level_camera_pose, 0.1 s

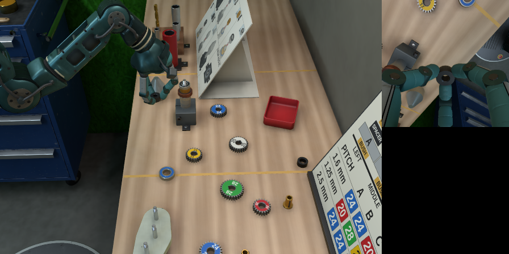R -110 682 849, 0 100 0, -100 0 -10, 20, tips 0 -18 152, 16 9 152, -16 9 152. Base. Camera 858, -2 68 73, 100 3 0
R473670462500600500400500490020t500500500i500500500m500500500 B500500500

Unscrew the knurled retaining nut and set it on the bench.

R467679454500600500400500492005t500513494i483489490m517490490
